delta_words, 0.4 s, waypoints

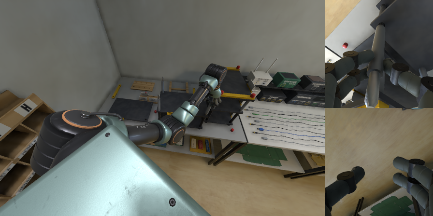R 343 731 -137, 17 98 -2, -61 12 78, 36, tips 0 -27 145, 12 26 147, -12 26 147. L 295 508 468, 26 96 13, -59 5 80, 8, tips 0 12 144, 12 -14 145, -12 -12 145. Base. Head 40 50. Camera 1613, 0 77 64, 100 0 0

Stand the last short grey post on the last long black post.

R right 0 open 1t500500500i500500500m500500500 L left 1 down 18 close 8t500482491i500517493m500517492 B500500500
